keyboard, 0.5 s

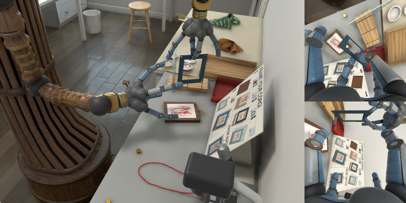R 75 630 845, 92 3 39, 29 -70 -65, 195, tips 0 -110 178, 110 0 179, 0 110 179, -110 0 179. L 200 578 1044, 0 100 1, -15 -1 99, 0, tips 0 8 178, 116 0 177, 0 -8 178, -116 0 177. Base. Camera 822, 1 63 77, 100 -2 0

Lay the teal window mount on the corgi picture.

L> a3 r9 s53 e37
